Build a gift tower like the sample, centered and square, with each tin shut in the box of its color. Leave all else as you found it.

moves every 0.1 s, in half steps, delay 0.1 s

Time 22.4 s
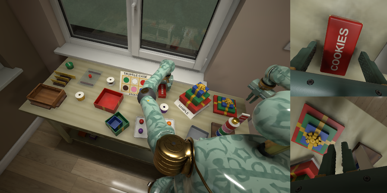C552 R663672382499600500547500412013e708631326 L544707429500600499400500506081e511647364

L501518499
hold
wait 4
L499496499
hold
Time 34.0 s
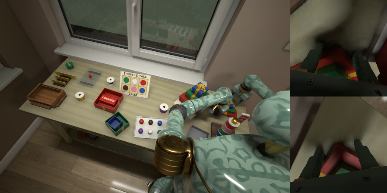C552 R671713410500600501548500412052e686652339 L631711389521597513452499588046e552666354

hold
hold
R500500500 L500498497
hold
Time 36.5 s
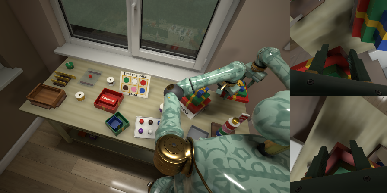C552 R658663406501600500548500412042e689628343 L617662385522597513452499588039e543641366

R426452475 L428450480499500501496
R440468481 L440466484499500501508e443476503
R455490486 L457488489499500499508
R472510492 L474508492
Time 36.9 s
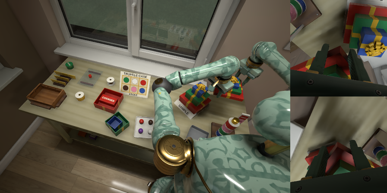C552 R645655402501600500548500412042e685620345 L603653381521597513452499588038e528633369

R486520494 L489518494
R493518496 L497516497
R497510497501500501500 L500508500500500500500
L500502500
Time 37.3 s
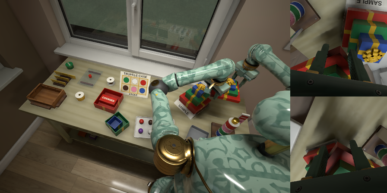C552 R642658402501600500548500412042e684621346 L601657380522597513452499588037e524636368

hold
hold
L501498499 B500501499
B499505498
B498510496
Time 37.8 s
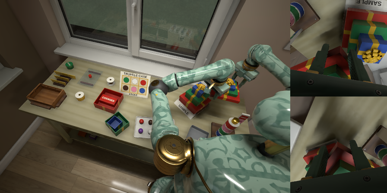C552 R642658402501600500548500412042e684622345 L601657380521597513452499588037e524636368

B497515494
R496498499 B496521491
B496526489
B495531486
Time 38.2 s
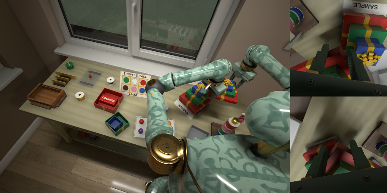C552 R638658400500600500546500411042e679622343 L596657379521597512454499589037e520636369

B494536485
B493541483
B492545481
B492549479
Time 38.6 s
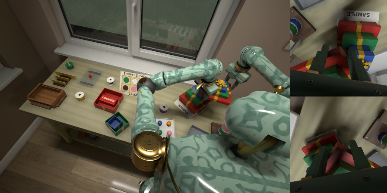C552 R628658397501600500542500409042e668622339 L586657378522597511458499591037e510636371

B491553477
B491555476
B491558476
B490561475
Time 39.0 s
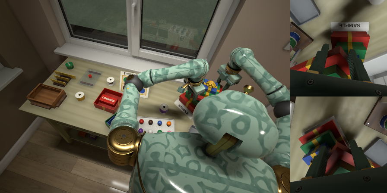C552 R615658393501600500536500407042e651622332 L571657377523597510464499593037e496636375

B490564473
B490565472
B489567472
B489567471
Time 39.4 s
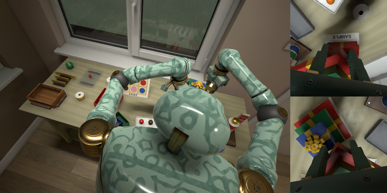C552 R598658390501600500528500404042e630622327 L553657377523597508472499596037e478636381

B489568471
B489568471
B489567472
B490566472
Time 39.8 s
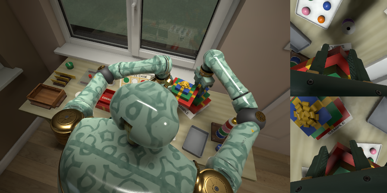C552 R582658388501600500521500402042e607622322 L537657379524597506479499598037e460636389

B490565472
B490564473
B490561475
B491559475
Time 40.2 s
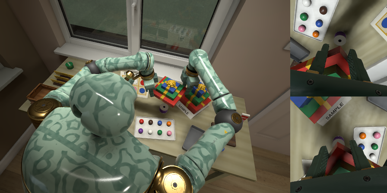C552 R563658387501600500512500401042e585622320 L517657382524597504488499599037e444636398

B491555476
B491552478
B492548480
B493544481
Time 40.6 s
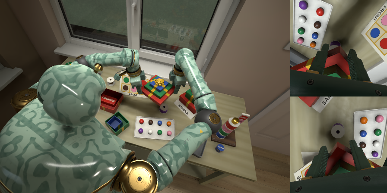C552 R549658388501600500506500400042e565622319 L502657386525597502494499600037e430636407

B493539483
B494535485
B495530487
B496525489
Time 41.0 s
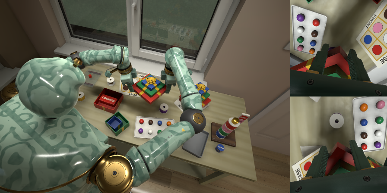C552 R539658388501600500501500400042e551622319 L492657389525597501499499600037e420636414

B496520492
B497515494
B498509496
hold
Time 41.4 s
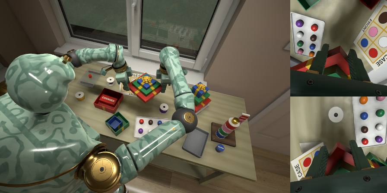C552 R534658389501600500498500400042e544622320 L487657391525597501501499600037e415636418

hold
hold
hold
hold
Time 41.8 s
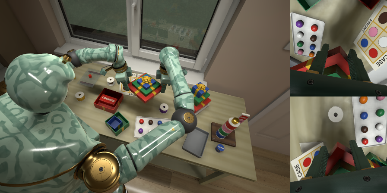C552 R534658389501600500498500400042e543622320 L488657391525597500502499600037e415636418

R486504497501506501500 L489504506500506500500
R470512493501514501500 L476510513499514499500
R450520488501522501500 L456518524499522499500
R433524485501530501500 L444524535499530499500
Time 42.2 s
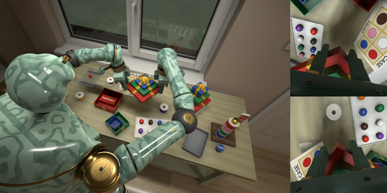C552 R530660388501600500492500400042e543622319 L484658393525597499508499600037e412638419

R418530481501536501508 L434530542499538499500e431554511
R406534481500540503500 L430534543499542499500e428558505
R399538480500542503500 L430538546499542499500e428554499
R398540481500542503500 L434538545499542499500
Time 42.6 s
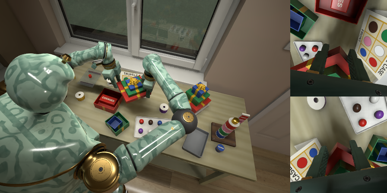C552 R516665385502600500469501405042e543622319 L472664401524597493531499595037e398647422

R398546481500542503500 L440544542499544499500e435538495
R402550483500542503500 L447550537499544499508e442536491
R402556485501542501500 L452556537500542497500e453542485
R401558487503542503508 L457558536501542499500e457538483
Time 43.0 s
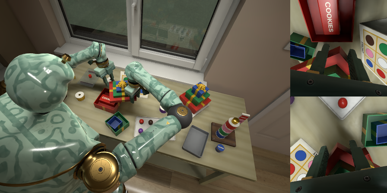C552 R495676381502600499438500422041e540622324 L458675411520597485562500578036e385656421

R401562487503542503500 L461560532499542499500e464532485
R401560490503542503500 L464560529499542499500
R407558492501540501500 L466558523499540499500e474526483
R417550497501536501500 L472552520499536499500e480520486
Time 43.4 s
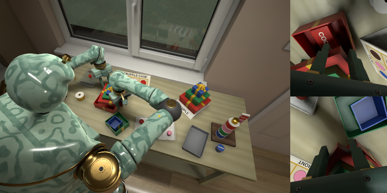C552 R475689378502600500417501444040e532626333 L449687419514597480583500556036e377663418

R435540498501526501500 L479540513499528499500
R455528500503518503500 L487526507499518499500
R476514502503510503508 L494512500500510500500
hold
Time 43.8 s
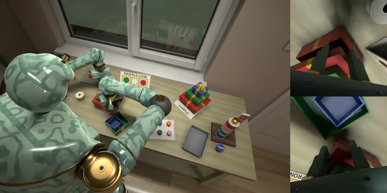C552 R463696377501600500408501460040e524629340 L445695422510597478591500541036e374666415

L501500496499500499508
L501500496499500499500
hold
hold
R500512511507496504500 L497502500504496501500
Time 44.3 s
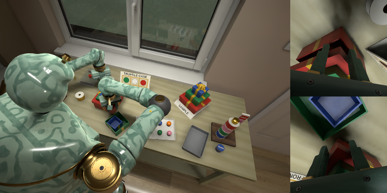C552 R463696377501600499408501460040e523629340 L445695422510597478592500540035e374667415

R502526518513492507500 L493506504510494504500
R500528514513494507500 L496508501510494504500
R500520508509498506500 L499508499507498501500
R497510509 L499504501503500500500
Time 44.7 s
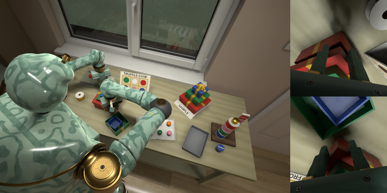C552 R463701379498600505410500457040e525634338 L444696423508598483590500543035e373666415

R496502513 L496500504
R492500514 L496500507
R493500513 L496500507
R494500511499500499500 L499506504497500497500
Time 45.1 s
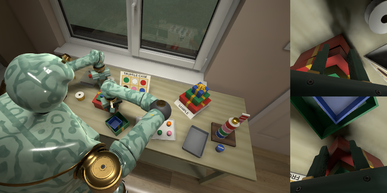C552 R463702381497600506410500457040e524636338 L443697425508599485590500543035e373667415

R497498509494500497500 L499510501493500496500
R497498506491500497500 L500516500490500496500
R499500504491500497500 L500520497489500494500
R499506504 L501520496
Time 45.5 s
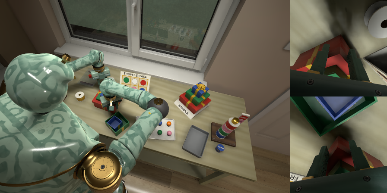C552 R462702382499600502410500457040e522635341 L443699426509598481590500543035e372668414

R500508503499500499500 L503516494
R503508497 L506512489499500499500e507516490
R503506494503500500509 L507508484e507516490
R503506497 L506506489
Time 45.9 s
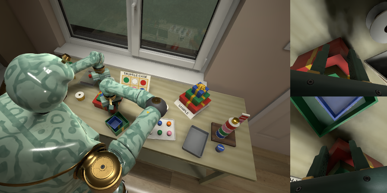C552 R462704381501600498410500457040e520635341 L443702426511597478590500543035e373671412

R500506503 L503506494
hold
hold
hold
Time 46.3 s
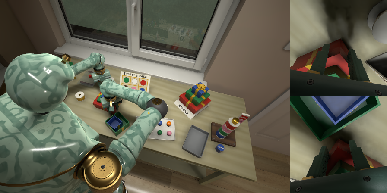C552 R463705381501600499409500457040e521636341 L443704425511597478590499543035e373673411

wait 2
Le496492504
Le489478514
Le482466521
Le482460524
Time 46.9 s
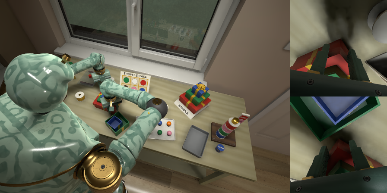C552 R463705381501600499410500457040e521636341 L444704425511597478590499543035e372671412

L500500494e483460523
Le489474514
hold
L501502496
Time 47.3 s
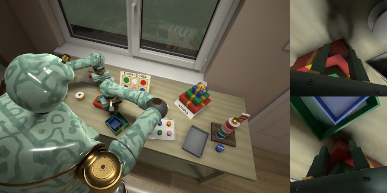C552 R463705381501600499410500457040e521636341 L444704425511597478590499543035e369664416

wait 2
R499500501 L500500500
R500500500500498500518 L499500501497500500523
hold
L500500500500500500500
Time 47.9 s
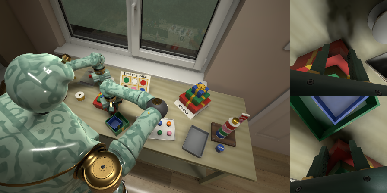C552 R463705381501600499410500457052e521636341 L443704425511597477590500543044e369663416

hold
R500496500 L499496499
R501478499e506494497 L499478499
R504456496 L499458501500496500500
R513428484 L487450519501486501500
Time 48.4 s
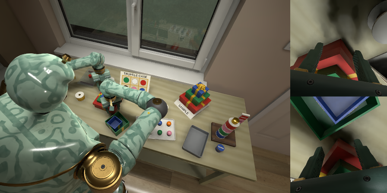C552 R463703381501600499410500457058e521636341 L443702425511597477590500543058e369662417

R524414470500502500460 L472456543503476503524
R533438454500512500460 L453474574506464506500
R543478444500528500466 L437492598507452507500
R552516436500556500500 L429500612507446507500
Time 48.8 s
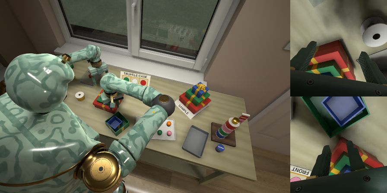C552 R467689375500600500409500459018e528625337 L438694434513597481582500557082e364656419

R553538432500580500500 L425502614506446508500
R543542442500578500500e543512453 L418500610507446510500
R531536460500558500500 L411500603507444510500
R515520479500530500500 L401502593506444508500
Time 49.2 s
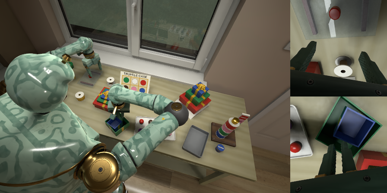C552 R478695362500600500400500506012e538624326 L423694457513599490554502584082e358651419

L391500583506444508500
R499500499 L381500571504446510500
L376500561503446511500
L373500552503446511500
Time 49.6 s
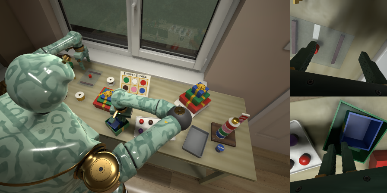C552 R479698360500600501402500519012e540625324 L400694474510599497517502599082e351647418

L373500547503446511500
L380506542502450510500
R500498500500502500500 L397514536502456510500
L432528523501470507500
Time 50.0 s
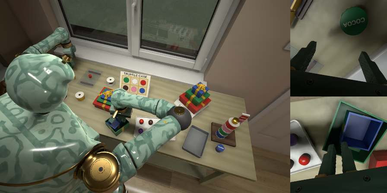C552 R479698360500600500402500519012e540625324 L375695485504600500478501598082e346644417

L469534512501484504500
R500500497 L492524503500494503500
L500508500
hold
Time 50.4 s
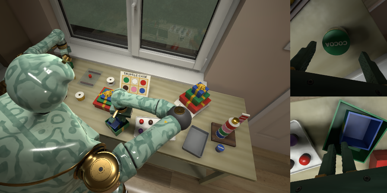C552 R479698360500600500402500520012e540625324 L366701488500600500464500593082e348645417

hold
R499478501500482500500 L497514492
R496462504500460500500 L496528484
R485464510500432500500 L496538487
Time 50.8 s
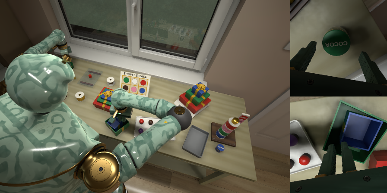C552 R480696360500600500401500516012e540624324 L366702488500600500464500593082e347645417

R475482517500408500500 L497538494
R471498522500396500500 L501526499
R472510520500398500500e478544523
R479526513500418500500
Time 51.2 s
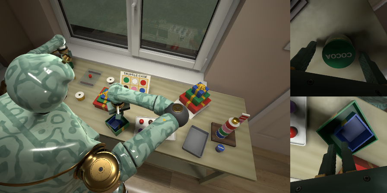C552 R475692363500600500410500457012e537625327 L365709486500600500464500593082e347648416

R489536506500442500500 L499498499
R496528501500470500500
hold
hold
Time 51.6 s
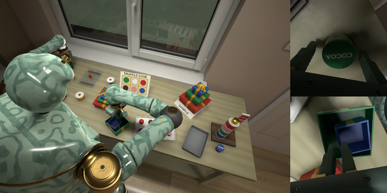C552 R472698365500600500437500422012e535634329 L365710486500600500464500593082e347648416

hold
L500498500500500500469
hold
hold
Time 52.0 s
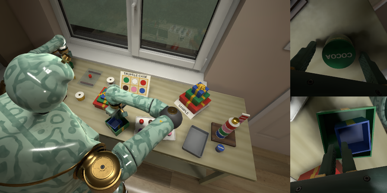C552 R472698365500600500437500422012e535634329 L365709486500600500464500593080e347648416

hold
R500508497 L500488497
R500524497501500501500 L503470494
R499536496 L513442481
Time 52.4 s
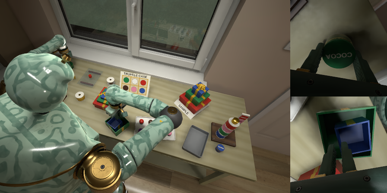C552 R472698365500600500437500422012e535635329 L365709486500600500464500593054e347648416

R500540497503500500500 L528418463
R500530497 L536400449
R500514497 L542394443
L546394439
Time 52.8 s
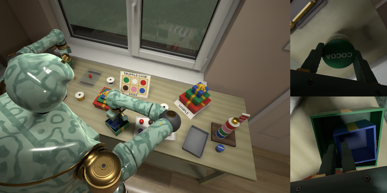C552 R472706365500600501437501422012e534640328 L370694480499600501464499593054e339641413

L550400432496498499500
L557426422
L566464407
R500500500 L572500397
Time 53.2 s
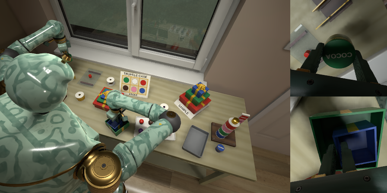C552 R472706365500600501437501422012e534641328 L380674466500600501463499593054e334634411

L575522395
L577530396
L577534396
L575534395
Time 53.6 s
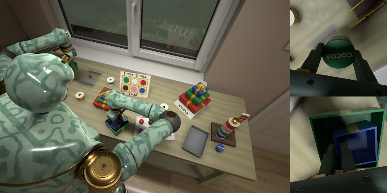C552 R472706365500600501437501422012e534641328 L395677446500600501463499593054e332633410

L575534395
L574532399497502500500
L571530402
L563526413
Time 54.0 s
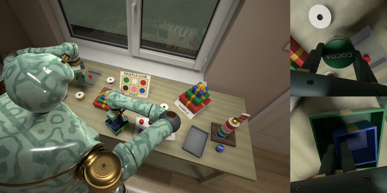C552 R472706365500600501437501422012e534641328 L408683427500600501463499593054e339639414

L546518436
L528510460
hold
L503500494
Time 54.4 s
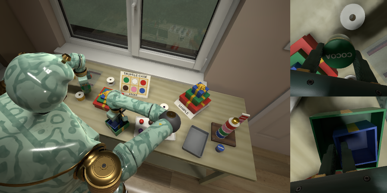C552 R472706365500600501437501422012e534641328 L420688411500600501464499593054e349644418

hold
hold
R499498499500500500488
hold
hold
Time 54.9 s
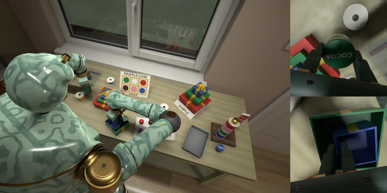C552 R472706365500600501437501422009e534641328 L421688410500600500464500593054e349644418

R501500499
R501492499 L507492493
R500478500 L518480481500504500500
R501454501 L536460466500510500500
